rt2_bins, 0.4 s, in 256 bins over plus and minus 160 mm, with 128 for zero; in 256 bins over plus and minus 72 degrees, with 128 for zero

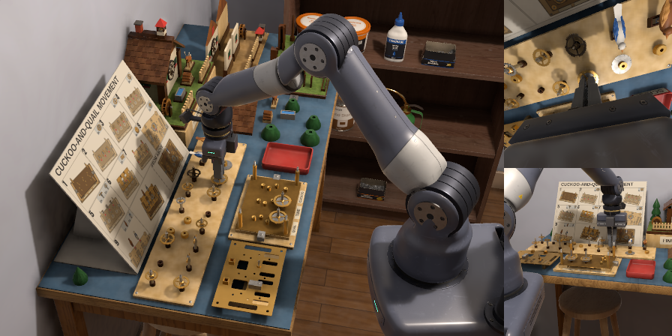R 492 -315 49, -1 0 -100, -24 -97 0, 5. Camera 461 956 1160, -3 -76 -65, -100 3 0

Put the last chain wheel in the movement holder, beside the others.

0 128 127 146 128 128 128 255
